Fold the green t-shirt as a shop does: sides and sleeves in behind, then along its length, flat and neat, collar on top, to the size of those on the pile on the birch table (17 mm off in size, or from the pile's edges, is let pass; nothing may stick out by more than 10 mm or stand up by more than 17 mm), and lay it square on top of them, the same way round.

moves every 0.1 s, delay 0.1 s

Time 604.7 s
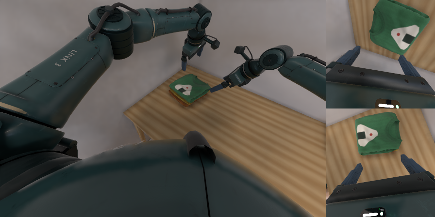C553 R566588356469586541574495567110e621546268 L537577388511593535431533435110e472524322 E514553

R498489500491500490500
R498490500492500491500
R498491500493500492500
R498492500493501493500
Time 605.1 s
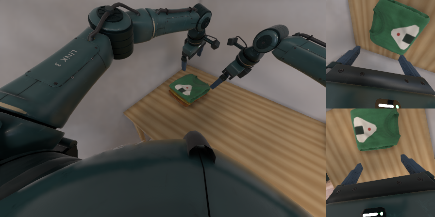C553 R566583356482594530573492568110e615540276 L537577388511593535431533435110e472524322 E514553

R499492500494501494500
R499494500496500496500
R499497500498500498500
hold
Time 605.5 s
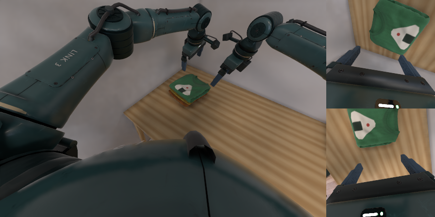C553 R565579356491597522573491568110e611536281 L537577388511593535431533435110e472524322 E514553

hold
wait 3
R500501500
hold
hold
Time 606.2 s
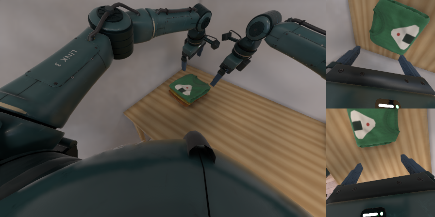C553 R565579356492597521573491568110e610536281 L537577388511593535431533435110e472524322 E514553

hold
hold
hold
hold
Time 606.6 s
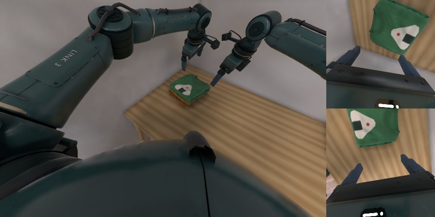C553 R565579356492597521573491568110e610536281 L537577388511593535431533435110e472524322 E514553

hold
hold
hold
hold
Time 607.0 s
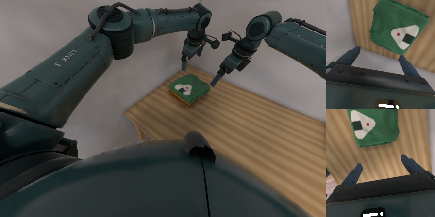C553 R565579356492597521573491568110e610536281 L537577388511593535431533435110e472524322 E514553

done
